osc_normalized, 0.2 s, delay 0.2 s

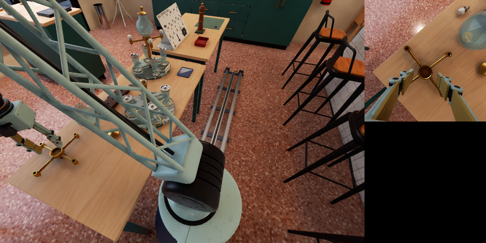R 722 55 107, 0 -1 -100, -73 -69 1, 75. Base. Camera 9 140 727, 24 -58 -78, -93 -38 0

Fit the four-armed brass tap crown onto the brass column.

[0.009, -0.002, -0.124, 0.000, 0.000, 0.000, 0.15, 0.000, 0.000, 0.000]
